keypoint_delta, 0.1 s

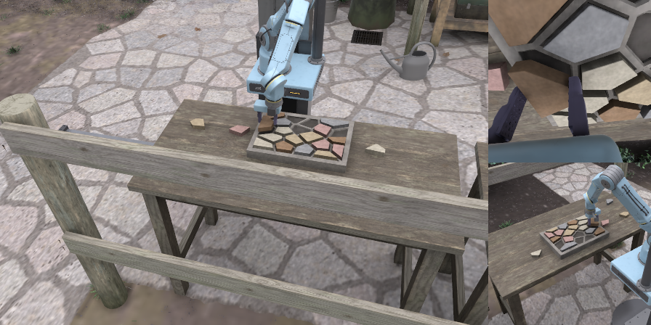R 57 1104 1393, 0 100 1, 96 1 -28, 53. Base. Camera 1184, -4 69 72, 100 6 0

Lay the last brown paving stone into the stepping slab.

R501514502509500495491501500 B500500500
